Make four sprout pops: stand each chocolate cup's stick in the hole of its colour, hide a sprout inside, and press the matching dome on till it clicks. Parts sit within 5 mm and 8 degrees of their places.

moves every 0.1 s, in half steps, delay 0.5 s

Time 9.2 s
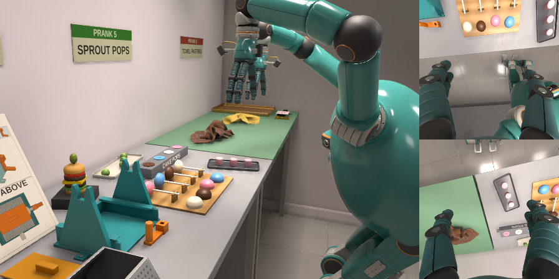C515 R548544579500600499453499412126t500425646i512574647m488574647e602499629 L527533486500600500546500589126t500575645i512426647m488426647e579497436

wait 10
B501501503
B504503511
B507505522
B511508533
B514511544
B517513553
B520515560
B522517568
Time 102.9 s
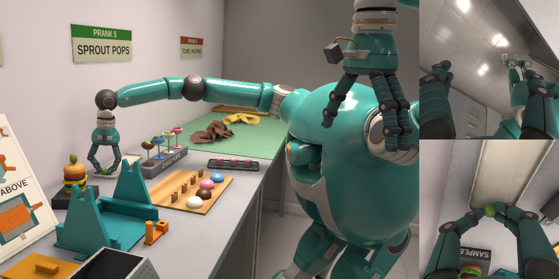C515 R416605527493600499598507519016t500483645i512516647m488516647e489537555 L563533386500600500465500594126t500575645i512426647m488426647e634497391

R560446572
R565452575501500496500
R565448577
R565450577501500496500
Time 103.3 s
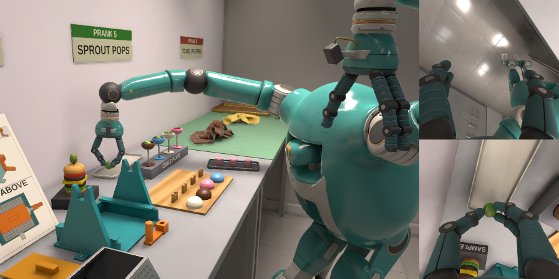C515 R422595534493600499598507519015t500483645i512516647m488516647e492527567 L563533386500600500465500594126t500575645i512426647m488426647e635496391

R566456579
R568460579501500496500
R570466580
R568470583501500496500
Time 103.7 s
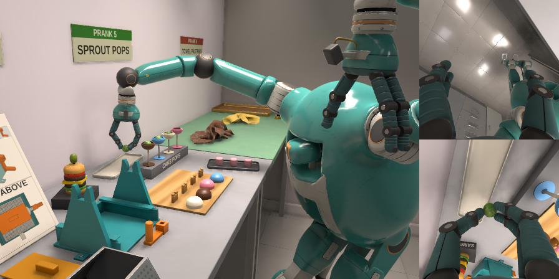C515 R435584549495600499598505519015t500483645i512516647m488516647e501516589 L563533386500600500465500594126t500575645i512426647m488426647e635496391

R568476583
R566482579501500496500
R559490570
R551500562
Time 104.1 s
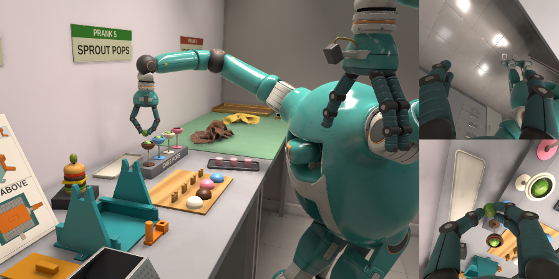C515 R448576564497600499598503519015t500483645i512516647m488516647e514516607 L563533386500600500465500594126t500575645i512426647m488426647e635496391

R537504545501500498500e536532531
R525506529
R514506515
R506500507
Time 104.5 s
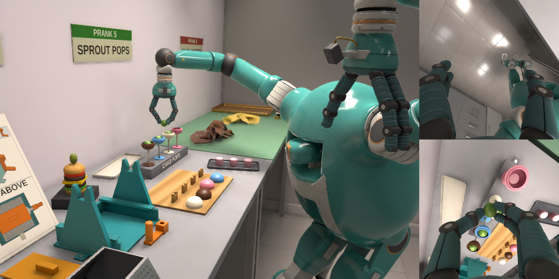C515 R463571582499600499598501518015t500484645i512516647m488516647e528522622 L563533386500600500465500594126t500575645i512426647m488426647e635496391

hold
hold
hold
R500504500
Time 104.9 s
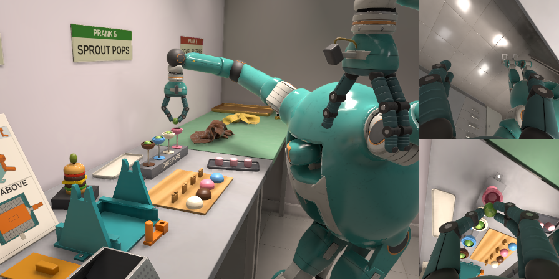C515 R471572590500600500598500518015t500484645i512516647m488516647e535527627 L563533386500600500465500594126t500575645i512426647m488426647e634497391

R500506500
R499514504i500496499m500495499
R499522506
R501526504
R500522502
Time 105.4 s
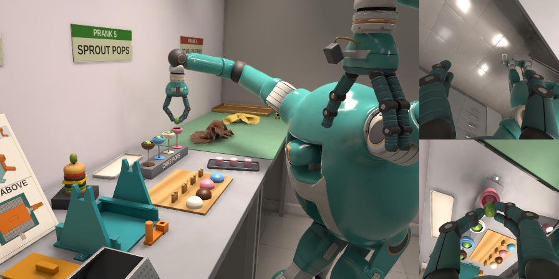C515 R471572591500600500598500518015t500484645i512516647m488516647e535527627 L563533386500600500465500594126t500575645i512426647m488426647e634497391

R500514500
R500508500t500504499i500497499m500497499
Rt500501500i500499500m500499500
Rt500499500i500501500m500501500
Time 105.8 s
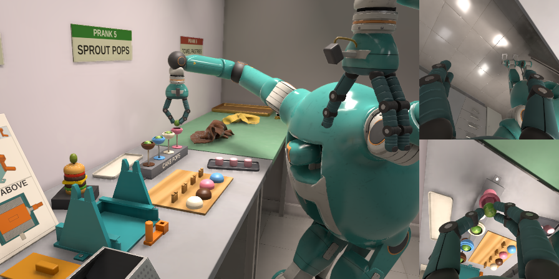C515 R471576592500600500598500518015t500483645i512516647m488515647e535528627 L563533386500600500465500594126t500575645i512426647m488426647e634497391

Rt500498500i500502500m500502500
Rt500497500i500504500m500504500
Rt500496500i500504500m500504500
Rt500497500m500504500
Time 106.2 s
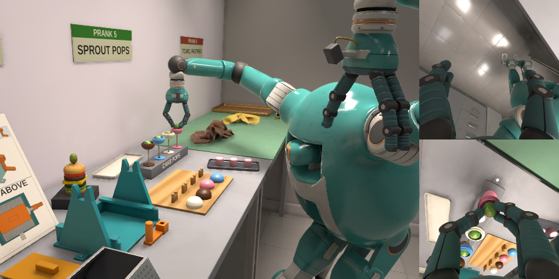C515 R471579592500600500598500518015t500483645i512516647m488515647e536528627 L563533386500600500465500594126t500575645i512426647m488426647e634497391

hold
hold
hold
hold
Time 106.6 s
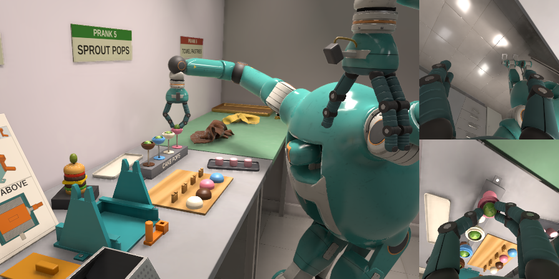C515 R471579592500600500598500518022t500480646i512519647m488519647e536528627 L563533386500600500465500594126t500575645i512426647m488426647e634497391

hold
hold
hold
hold
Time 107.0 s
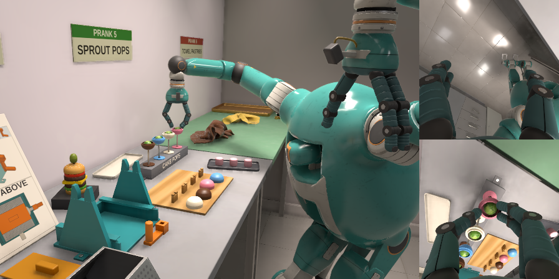C515 R471579592500600500598500518026t500478646i512521647m488521647e536528627 L563533386500600500465500594126t500575645i512426647m488426647e634497391

hold
hold
R500498500
R500494498
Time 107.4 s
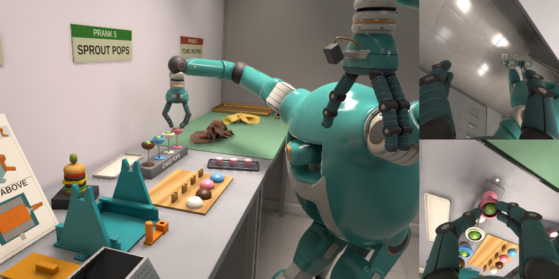C515 R471579592500600500598500518026t500478646i512521647m488521647e536528627 L563533386500600500465500594126t500575645i512426647m488426647e634497391

R504488491
R510482481t500496500i500504500m500503500
R521484464t500488500i500512500m500511500
R532488443t500488500i500512500m500511500
R544496424
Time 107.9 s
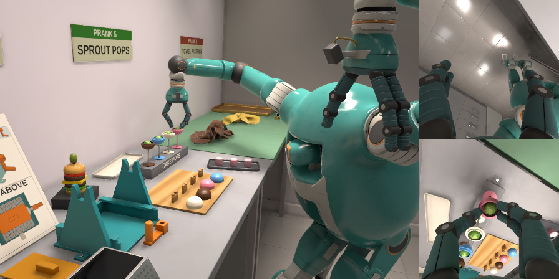C515 R471578591500600500598500518026t500478646i512521647m488521647e536528627 L563533386500600500465500594126t500575645i512426647m488426647e634497391

R550508413
R554516405
R556522403
R554524403
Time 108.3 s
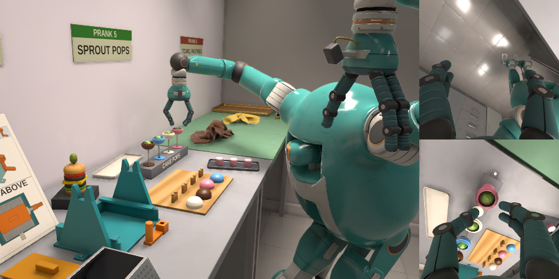C515 R476575582500600500598500518047t500467646i512531647m488531647e535527627 L563533386500600500465500594126t500575645i512426647m488426647e634497391

R554524403e460468462
R554524405
R554524405
R554530405
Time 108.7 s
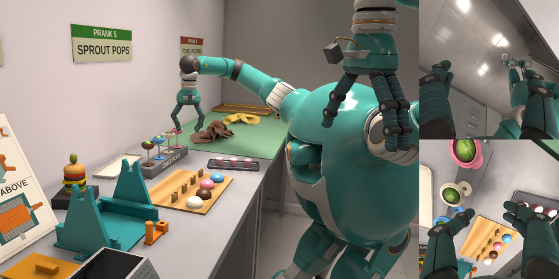C515 R486578564499600501598500518051t500465646i512533647m488533647e530524623 L563533386500600500465500594126t500575645i512426647m488426647e634497391

R551530408
R545528418498500499500e453466423
R541528429
R529524448
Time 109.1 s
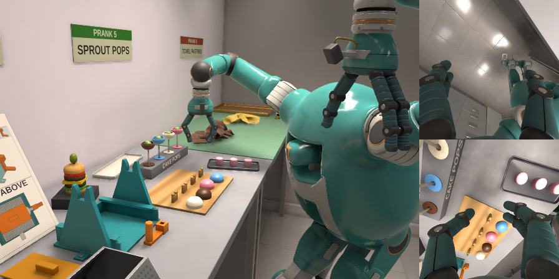C515 R499584540499600501598500518051t500465646i512533647m488533647e520516613 L564533386500600500465500594126t500575645i512426647m488426647e634497391

R519518465
R508510482
R504504493
hold
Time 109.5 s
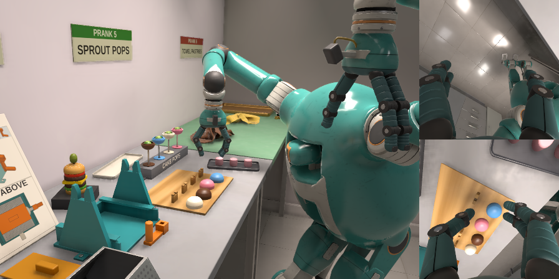C515 R508589525500600500598500518051t500465646i512533647m488533647e510509596 L563533386500600500465500594126t500575645i512426647m488426647e634497391

R500500500
hold
hold
R500506500
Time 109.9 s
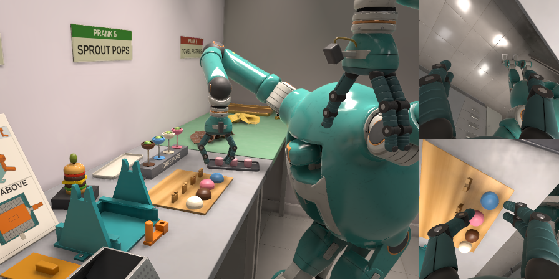C515 R510592520500600500598500518051t500465646i512533647m488533647e506508590 L563533386500600500465500594126t500575645i512426647m488426647e634497391

R500516498
R500534498
R498548499
R498550499
R500542500t500505500i500495500m500495500e486512485
R500528500i500494500m500494500e492504492
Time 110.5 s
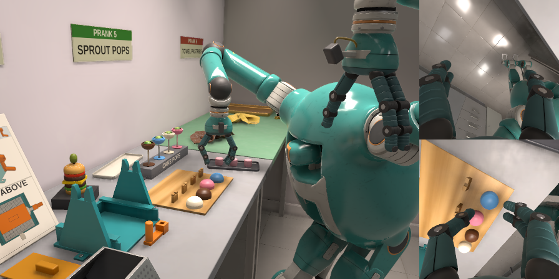C515 R511593520500600500598500518051t500465646i512533647m488533647e506509589 L563533386500600500465500594126t500575645i512426647m488426647e634497391

R500514500t500505500i500494500m500494500
Rt500506500i500494500m500494500
Rt500501500i500494500m500494500
Rt500504499i500497499m500496499
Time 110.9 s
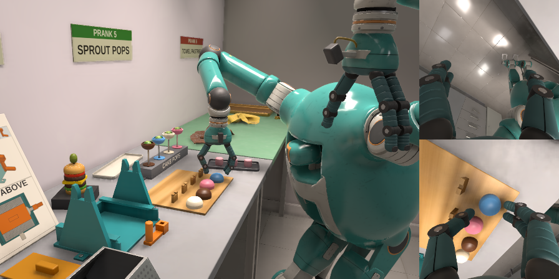C515 R510603520500600500598500518049t500466646i512532647m488532647e502513586 L563532386500600500465500594126t500575645i512426647m488426647e634497391

Rt500509497i500494498m500494498
Rt500514496i500493497m500493497
hold
Ri500491498m500491498
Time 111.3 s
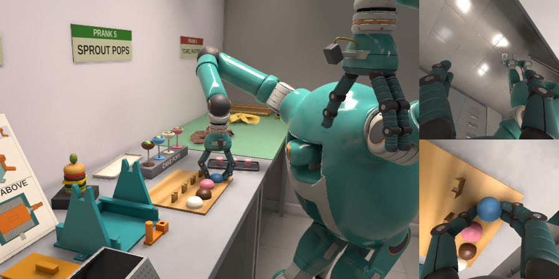C515 R510605520500600500598500519040t500470646i512527647m488526648e502513585 L563533386500600500465500594126t500575645i512426647m488426647e634497391

R500498500t500510497i500492498m500492498
R498496500t500508499i500493499m500493499
R496488501
R491476504t500508498
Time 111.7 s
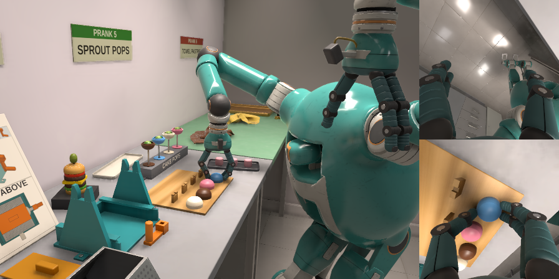C515 R510605520500600500598500519037t500472645i512527646m488526647e502513585 L563533386500600500465500594126t500575645i512426647m488426647e634497391

R478462511
R463452519
R445444527
R430440535
R421440541
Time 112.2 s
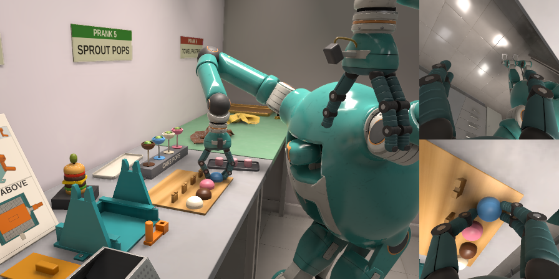C515 R510603520500600500598500518038t500471646i512527647m488526647e503512587 L563533386500600500465500594126t500575645i512426647m488426647e635497391

R418438544
R416438544e519494520
R415440542
R415444542
